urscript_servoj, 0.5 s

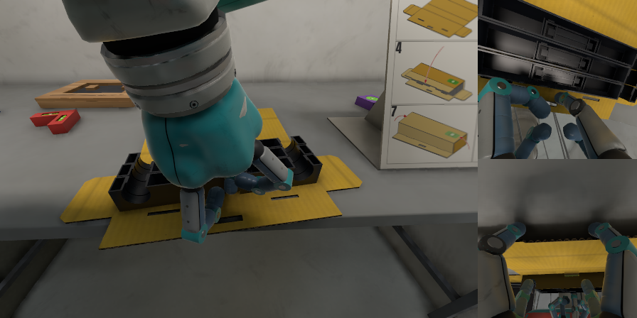R joints 86 12 -76 23 -72 102 -1, 526 -93 33, -46 13 -88, -79 -50 34, 104, tips 0 -59 123, 58 0 124, 0 59 123, -59 0 123. L joints 84 15 -80 115 -118 80 80, 300 -73 35, 20 -23 -95, 75 -59 30, 10, tips 0 4 125, 19 0 91, 0 -20 91, -19 0 91. Torso joints 380. Base. Head -21 36. Camera 159 -32 186, 75 -29 -60, -36 -93 0
servoj([1.4973, 0.2043, -1.3299, 0.4078, -1.2489, 1.7773, -0.0101]) # right
rq_move(44) # right
set_thumb([0.000, -0.059, 0.123]) # right
set_index([0.058, 0.000, 0.124]) # right
set_middle([0.000, 0.059, 0.123]) # right
set_ring([-0.059, 0.000, 0.123]) # right
servoj([1.4634, 0.2627, -1.4048, 2.0083, -2.0628, 1.4008, 1.3888]) # left
rq_move(234) # left
set_thumb([0.000, 0.004, 0.125]) # left
set_index([0.019, 0.000, 0.091]) # left
set_middle([0.000, -0.020, 0.091]) # left
set_ring([-0.019, 0.000, 0.091]) # left
set_torso([0.380])
set_base([0.000, 0.000, 0.0000])
set_head([-0.3683, 0.6361])

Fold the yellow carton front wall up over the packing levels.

servoj([1.4953, 0.2103, -1.3290, 0.4187, -1.2480, 1.7745, -0.0029]) # right
set_index([0.057, 0.000, 0.123]) # right
servoj([1.3992, 0.5986, -1.2313, 1.9446, -1.7868, 1.2433, 0.8657]) # left
rq_move(241) # left
set_thumb([0.000, 0.000, 0.123]) # left
set_ring([-0.020, 0.000, 0.091]) # left
set_base([0.000, 0.000, 0.0001])
